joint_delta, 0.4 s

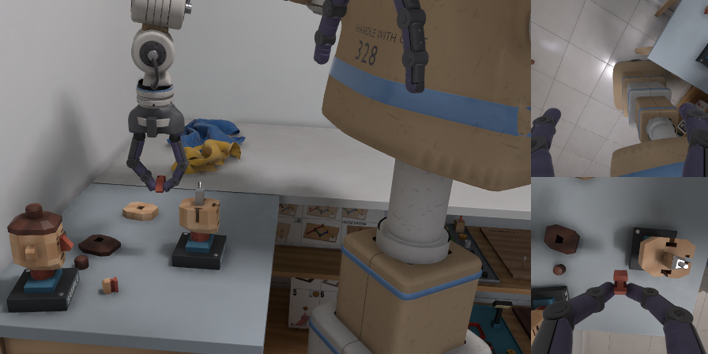R joints 104 23 -117 98 -70 9 12, 394 -232 943, -2 -6 -100, -88 48 -1, 8, tips 0 -12 145, 0 13 146. L joints 144 23 -100 111 -83 50 -94, 298 178 1218, 0 0 -100, 0 -100 0, 126, tips 0 75 146, 0 -74 147. Torso joints 558. Base. Camera 623 589 1299, -44 -82 -37, -89 46 4

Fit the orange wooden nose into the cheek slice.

R626496511792520504350492t500509496i500485494 L500499499498500499498500 B500500500
